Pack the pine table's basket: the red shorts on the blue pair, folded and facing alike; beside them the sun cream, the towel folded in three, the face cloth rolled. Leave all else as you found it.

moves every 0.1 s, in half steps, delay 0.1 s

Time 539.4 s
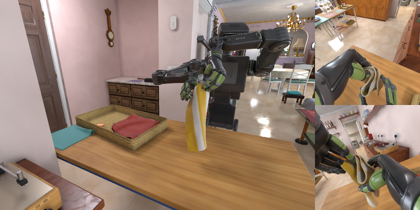C518 R549547426528549417413476456078t515500624i521592626m504595625r487595621l472602603e506540532 L553534416451587490465491593004t512467625i522448626m504448626r488452622l472451609e644485448

Ri500496500m500495500r500495500
Rt500504500i500496500m500495500r500495500
Rt500504500i500496500m500495500r500495500
Rt500504500i500496500m500495500r500495500
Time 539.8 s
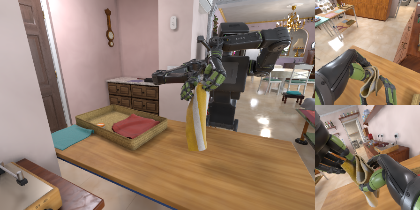C518 R549547426528549417413476456068t515505624i521587626m504589625r487589621l472604602e506540532 L553534416451587490465491593004t512467625i522448626m504448626r488452622l472451609e644485448

Rt500504500i500496500m500495500r500495500
Rt500504500i500495500m500495500r500495500
Rt500504500i500495500m500495500r500495500
Rt500504500i500495500m500495500r500495500
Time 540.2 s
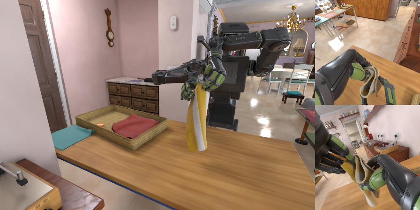C518 R549547426528549417413476456058t515510624i521582626m504582625r487583621l472604602e506540532 L553534416451587490465491593004t512467625i522448626m504448626r488452622l472451609e644485448

Ri500495500m500495500r500495500
Rt500503500i500495500m500495500r500495500
Rt500503500i500495500m500495500r500495500
Rt500503500i500494500m500495500r500495500
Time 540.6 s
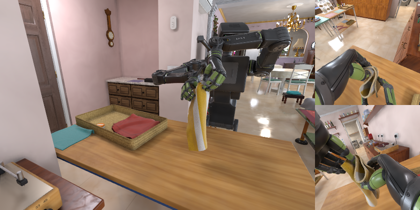C518 R549547426528549417413476456048t515514624i521576626m504576625r487577621l472604602e506540532 L553534416451587490465491593004t512467625i522448626m504448626r488452622l472451609e644485448

Rt500503500i500494500m500495500r500495500
Rt500504500i500494500m500495500r500495500
Ri500494500m500495500r500495500
Rt500504500i500494500m500495500r500495500
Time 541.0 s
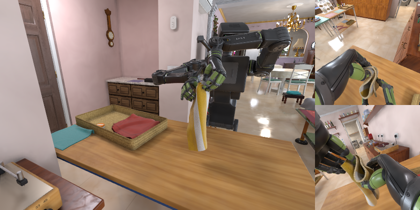C518 R549547426528549417413476456038t515517624i521569626m504570625r488570622l472604602e506540532 L553534416451587490465491593004t512467625i522448626m504448626r488452622l472451609e644485448

Rt500504500i500494500m500495500r500495500
Rt500504500i500494500m500495500r500495500
Rt500504500i500493500m500495500r500495500
Rt500504500i500493500m500495500r500495500
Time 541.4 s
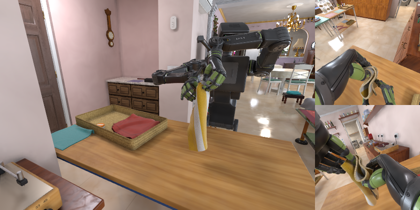C518 R549547426528549417413476456027t515522625i521563626m504564625r488564622l472604602e506540532 L553534416451587490465491593004t512467625i522448626m504448626r488452622l472451609e644485448

Rt500504500i500493500m500495500r500495500
Rt500505500i500492499m500495500r500495500
Rt500505500i500492499m500495500r500495500
Rt500505500i500492499m500495500r500495500
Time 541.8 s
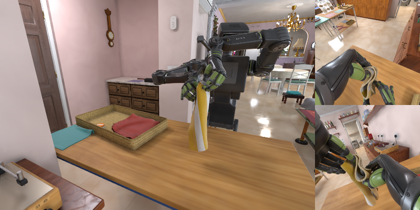C518 R549547426528549417413476456015t515526625i521555626m504558626r488558622l472604602e506540532 L553534416451587490465491593004t512467625i522448626m504448626r488452622l472451609e644485448

Rt500505500m500494500r500495500
Rt499506499i500495498m500494499r500495500
Rt499507499m500494499r500495500
Rt500504499i500498499m500498499r500495500
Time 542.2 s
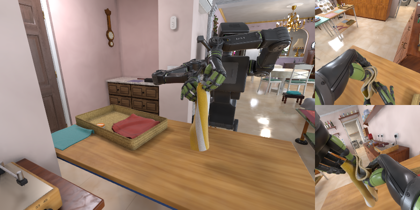C518 R549547426528549417413476456008t516529625i521551626m504552626r488552622l472604602e506540532 L553534416451587490465491593004t512467625i522448626m504448626r488452622l472451609e644485448

Rt500510497i499494498m500497498
Rt501517494i499490496m500496497
Rt501520493i499488495m500495497
Rt501519494
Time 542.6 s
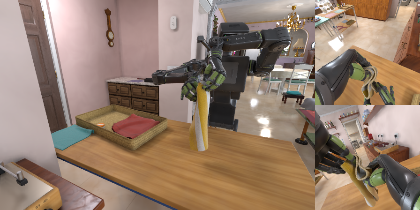C518 R549547426528549417413476456005t516531624i521551626m504551625r488547622l472604602e506540532 L553534416451587490465491593004t512467625i522448626m504448626r488452622l472451609e644485448

Ri498489496
hold
hold
hold
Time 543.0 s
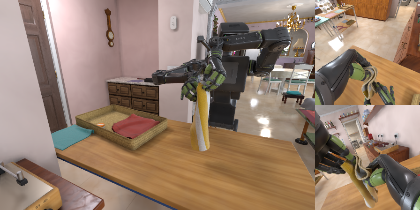C518 R549547426528549417413476456005t515531624i520551626m503551625r487547622l472604602e506540532 L553534416451587490465491593004t512467625i522448626m504448626r488452622l472451609e644485448

hold
hold
hold
Rm501495498
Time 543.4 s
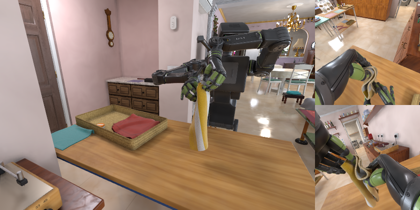C518 R549547426528549417413476456005t515531624i520551626m503551625r487547622l472604602e506540532 L553534416451587490465491593004t512467625i522448626m504448626r488452622l472451609e644485448

hold
hold
hold
hold
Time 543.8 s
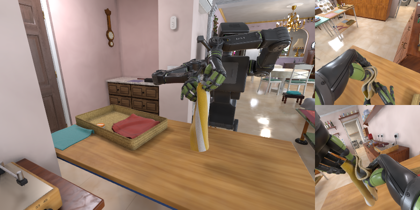C518 R549547426528549417413476456005t515531624i520551626m504551625r487547622l472604602e506540532 L553534416451587490465491593004t512467625i522449626m504448626r488452622l472451609e644485448

hold
hold
hold
hold
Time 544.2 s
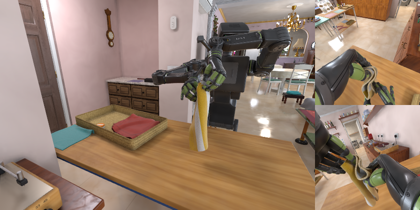C518 R549547426528549417413476456005t515531624i520551626m504551625r487547622l472604602e506540532 L553534416451587490465491593004t512467625i522448626m504448626r488452622l472451609e644485448

hold
hold
hold
R488492506506494506500 L492496506498510504500e502498500
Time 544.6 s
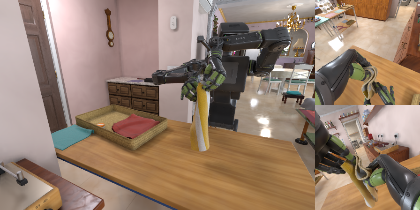C518 R549547426528549417413476456005t515531624i520551626m504551625r487547622l472604602e506540532 L553534416451587490465491593004t512467625i522448626m504448626r488452622l472451609e644485448

R474486512512488510500 L482492510498522506500
R466482516514486510500 L478490512496526504500
R466482516514486510500 L478492512496526504500
R466482516512486512500 L480492512496526506500
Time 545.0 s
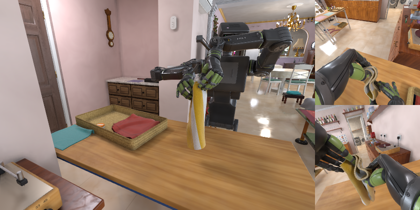C518 R543545429531557424419474447005t515531624i520551626m504551625r487547622l472604602e503535537 L548532418448585496480493598004t512467625i522449626m504448626r488452622l472451609e645485447

R468482514512486512500 L480494510496526506500
R470480514514488512500 L480494510496526506500
R468480512514488512500 L480492512498526504500
R468480512514486512500e492462524 L480490512496526504500
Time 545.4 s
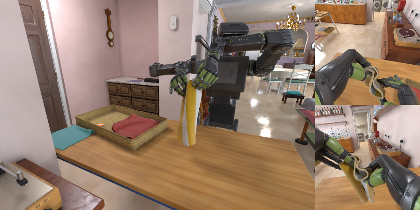C518 R536541432533567433427473437005t516531624i520551626m504550625r487547622l472604602e500528545 L543531420444583504500495600004t513467625i522449626m504448626r488452622l472451609e647487445

R468480514514486510500 L478492512496526506500
R468478514514488510500 L478492512496526506500
R468480512514488512500 L478492510496526506500e496512496
R468478510512486512500 L480492510498526506500
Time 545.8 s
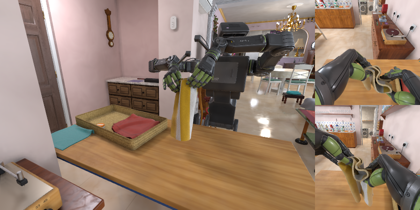C518 R528538435533576444436475428004t516531624i520550626m504550625r488547622l472604602e499521550 L537530423443581513520498598004t513467625i522449626m504448626r488453622l472451609e647490443

R470478510512486512500 L480492512498528504500
R472478510514486512500 L478492512496526504500
R472478510514486512500 L478494512496526506500
R472478510514486512500 L478492514496526506500
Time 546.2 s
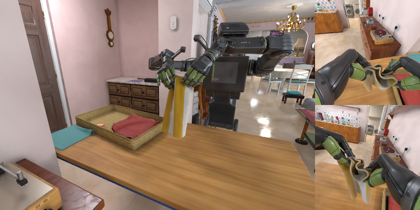C518 R521534437531584456446478419004t516531624i520550626m504550625r488547622l472604602e499516552 L532529426445580522539502592004t514468625i522449626m504448626r488453622l472451609e646493442

R472478510514488512500 L478492512496526506500
R474478508514486512500 L478492512496526506500
R474478506514486512500 L478494512498526504500
R476480508514486512500 L478492512498528504500
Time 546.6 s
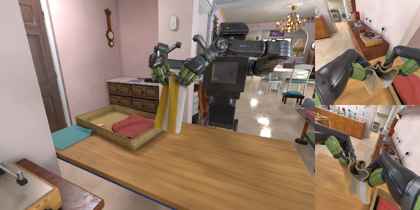C518 R514530440528590468456482412004t516531624i520550626m504550625r488547622l472604602e499513551 L526528428447579531556506582004t514468626i522449626m504448625r488453622l472451609e643499441

R476480508512486512500 L478492512496528506500
R476480508512488510500 L478492514496526506500
R478480508512488510500 L480494514496524504500
R488486506508492508500 L490496510498516504500
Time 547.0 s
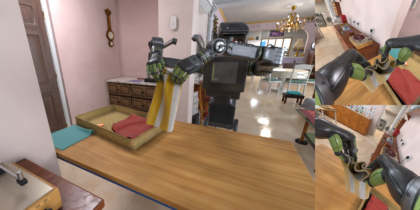C518 R508527442523595480466488407004t516531624i520550626m504550625r488547622l472604602e500510547 L521526431451578539571510569004t515468626i522449626m504449625r488453622l472451609e638505442

hold
hold
hold
hold
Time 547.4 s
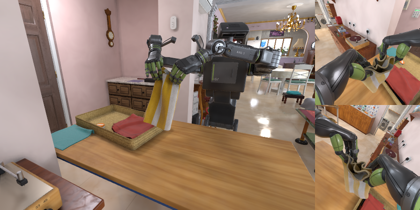C518 R506526442521596482469490406004t517531624i520550626m504550625r488547622l472604602e501509546 L520526432452578541575511566004t515468626i522449626m504449625r488453622l472451609e635507443

hold
hold
hold
hold
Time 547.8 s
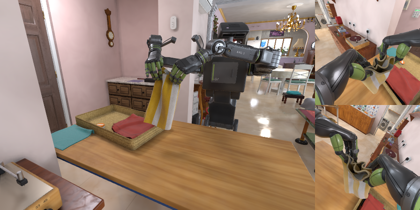C518 R506526442521596482469489406004t517531624i520550626m504550625r488547622l472604602e501509546 L520526432452578541574511566004t515468626i522449626m504449625r488453622l472451609e635507443

hold
hold
hold
hold
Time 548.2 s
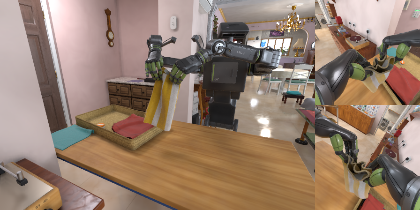C518 R506526442521596482469489406004t517531624i520550626m504550625r488547622l472604602e501509546 L520526432452578541574511566004t515468626i522449626m504449625r488453622l472451609e635507443

hold
hold
hold
hold
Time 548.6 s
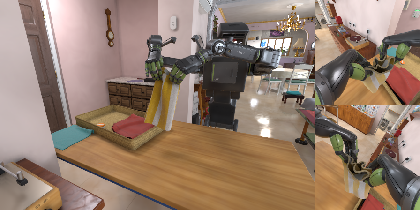C518 R506526442521596482469489406004t517531624i520550626m504550625r488547622l472604602e501509546 L520526432452578541574511566004t515468626i522449626m504449625r488453622l472451609e635507443

hold
hold
hold
hold
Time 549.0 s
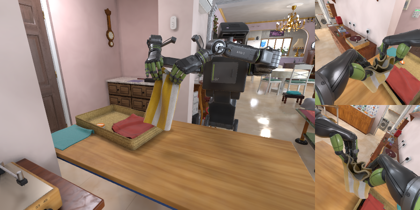C518 R506526442521596482469489406004t517531624i520550626m504550625r488547622l472604602e501509546 L520526432452578541574511566004t515468626i522449626m504449625r488453622l472451609e635507443

hold
hold
hold
hold
hold
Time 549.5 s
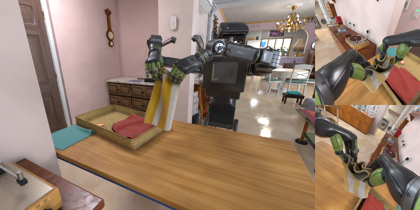C518 R506526442521596482469489406004t517531624i520550626m504550625r488547622l472604602e501509546 L520526432452578541574511566004t515468626i522449626m504449625r488453622l472451609e635507443

hold
hold
hold
R500496504500500496500e500498502 L504496502500500498500
R494494506498500494500e500496504 L504494502498498498500
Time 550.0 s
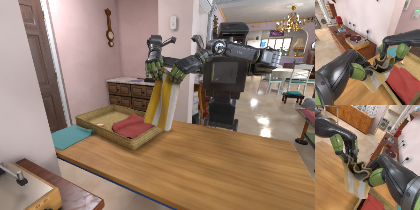C518 R506526442521596482469489406004t517531624i520550626m504550625r488547622l472604602e501509546 L520526432452578541574511566004t515468626i522449626m504449625r488453622l472451609e635507443

R492494508496502494500 L504494502498498498500
R492494508498502492500 L504496500498498498500
R494494508498502492500 L504492500498498498500
R494496506498502492500 L504494500498498498500
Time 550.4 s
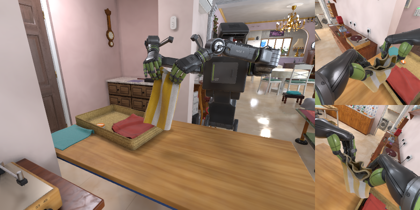C518 R504526443526594480467490406004t517531624i520550626m504550625r488547622l472604602e501509548 L520526432453579539574510567004t515468626i522449626m504449625r488453622l472451609e635506444

R494496508496500492500 L504496502498498498500
R492494508496500492500 L504496502
R492494508498502494500 L504494502498498500500e496490504
R494494508498502494500 L504494502498498498500
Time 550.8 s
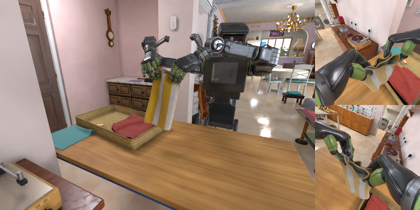C518 R502525445532592478466489407004t516531625i520550626m504550625r488547622l472604602e500511550 L520525432454580538573510568004t515468626i522449626m504449625r488453622l472451609e634505444

hold
R500498502500500498500 L506498500500498500500
hold
hold
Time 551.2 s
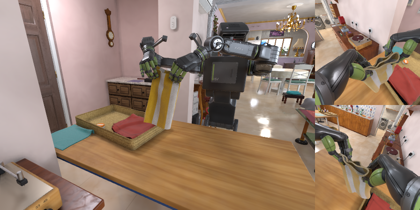C518 R501525445534591477465490407004t516531625i520550626m504550625r488547622l472604602e500511551 L520525432454581537572510569004t515468626i522449626m504449625r488453622l472451609e635503444

hold
hold
hold
R504496502
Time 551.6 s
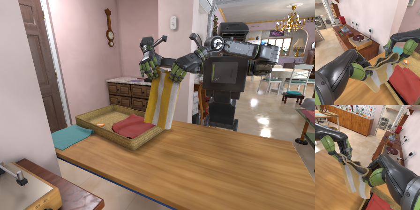C518 R501525445535591477465490407004t516531625i520550626m504550625r488547622l472604602e500511551 L520525431454581536572510569004t515468626i522449626m504449625r488453622l472451609e635503444

L504498502
hold
hold
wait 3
R504502502498500498500 L504494502
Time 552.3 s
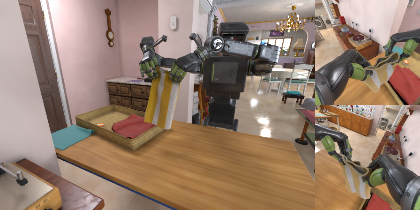C518 R501525445535591477465490407004t516531625i520550626m504550625r488547622l472604602e500511551 L520525431454581536572510569004t515468626i522449626m504449625r488453622l472451609e635503444

R504506502498500496500 L504492502498500498500
R504508502498498494500 L504490504496500496500
R506508502498498494500 L504490504496502496500
R506508502498500494500 L504490504496502498500
